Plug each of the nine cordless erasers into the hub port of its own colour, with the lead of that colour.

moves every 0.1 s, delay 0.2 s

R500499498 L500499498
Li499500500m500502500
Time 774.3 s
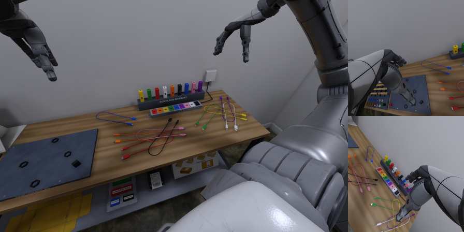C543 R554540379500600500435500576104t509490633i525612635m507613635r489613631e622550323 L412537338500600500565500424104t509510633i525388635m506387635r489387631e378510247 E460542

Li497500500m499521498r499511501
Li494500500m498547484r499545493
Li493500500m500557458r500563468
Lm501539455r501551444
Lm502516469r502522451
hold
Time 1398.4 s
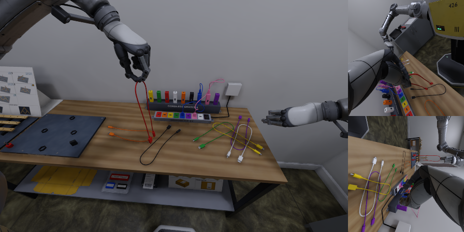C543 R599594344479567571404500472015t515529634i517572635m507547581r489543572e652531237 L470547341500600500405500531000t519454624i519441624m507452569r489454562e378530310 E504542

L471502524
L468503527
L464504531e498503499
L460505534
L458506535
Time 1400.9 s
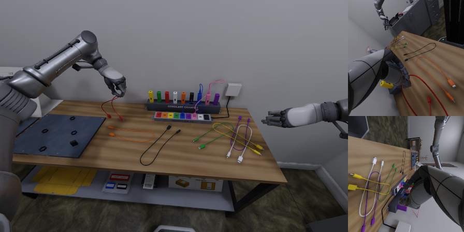C543 R599594344479567571404500472015t515529634i517572635m507547581r489543572e652531237 L434599385499600500405499531000t519454624i519441624m507452569r489454562e381556315 E504542

L538538486e505520502
L538537486
L538537486
L539536486
L539536486
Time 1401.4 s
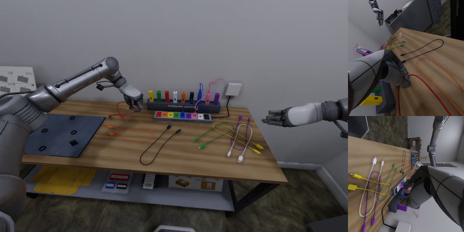C543 R599593344479567571404500472015t515529634i517572635m507547581r489543572e652531237 L452616379499600500405500531000t519454624i519441624m507452569r489454562e384567316 E504542

L540536485
L539534486
L534528488e516517505
L527522490
L519516492
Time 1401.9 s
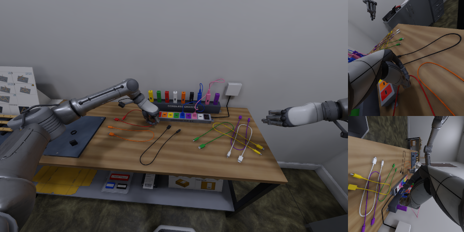C543 R599594344479567571404500472015t515529634i517572635m507547581r489543572e652531237 L473635372500600500405500531000t519454624i519441624m507452569r489454562e391578318 E504542

L513511494
L506505496
L502501498
hold
hold
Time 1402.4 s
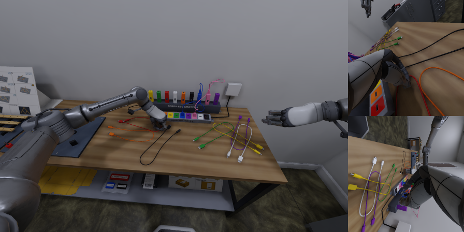C543 R599594344479567571404500472015t515529634i517572635m507547581r489543572e652531237 L478639370500600500405500531000t519454624i519441624m507452569r489454562e394581319 E504542

hold
Lt501493497i501507497
Lt500499498i500502498m500500502r500501503
Lt498509498i499494499m500501507r500502507
Lt498513499i499489500m500501505r501503507
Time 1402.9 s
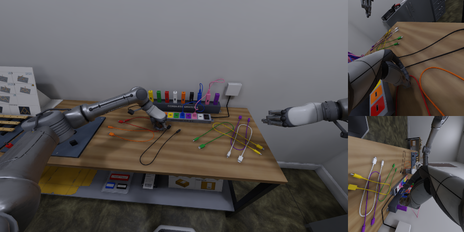C543 R599594344479567571404500472015t515529634i517572635m507547581r489543572e652531237 L478639370500600500405500531000t519454624i519442624m507452570r489454563e394581319 E504542

Lt498512500m500501507r500501506
Li499495500m500500505
Lm500500503r500500502
Lm500500502
L499498499
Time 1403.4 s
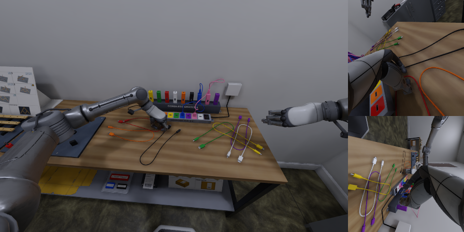C543 R599594344479567571404500472015t515529634i517572635m507547581r489543572e652531237 L478639370500600500405500531010t517468622i518431624m507453579r489456571e394581319 E504542

L499493499
L499484499
L499472499
L499464499
L499463499
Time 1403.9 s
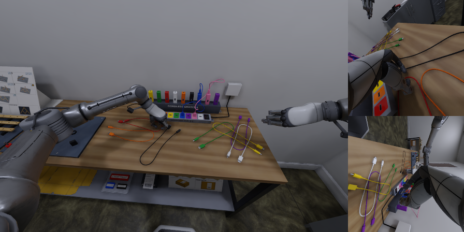C543 R599594344479567571404500472015t515529634i517572635m507547581r489543572e652531237 L478631370500600500405500531010t517468622i518430624m507454580r489457572e393578319 E504542

L499471499
L500483499
hold
hold
R485499500 L485497503500497500500e492495496
